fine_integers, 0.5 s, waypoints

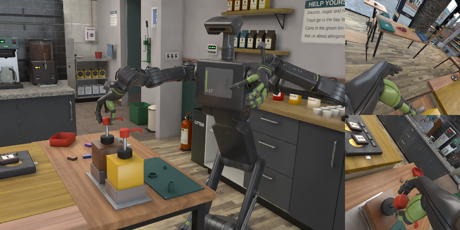R 660 -200 254, -1 -1 -100, 16 -99 1, 39, tips 15 18 124, 26 71 125, 7 72 125, -10 43 56, -22 41 51. L 458 312 413, 73 -51 -45, -47 -86 21, 96, tips 15 12 123, 21 -106 124, 4 -106 125, -13 -107 122, -28 -104 102. Base. Camera 1510 836 613, -76 -61 -24, -63 78 2
66001,-20045,25434,31250,2463,-101,3878,1519,1815,12406,2582,7146,12522,734,7241,12499,-1012,4252,5636,-2199,4115,5126,45848,31190,41285,23174,-4451,13275,9600,1502,1196,12309,2112,-10566,12423,399,-10620,12530,-1256,-10691,12154,-2815,-10437,10222,0,0,0

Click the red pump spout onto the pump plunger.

65923,-20003,26996,31251,2471,-100,5661,1515,1077,12401,2367,8221,12520,682,8269,12496,-1001,4081,6364,-2173,3937,5801,45751,31203,41311,23163,-4463,13302,9600,1500,1195,12310,2112,-10563,12425,399,-10616,12531,-1257,-10692,12153,-2816,-10435,10223,-9,-10,0
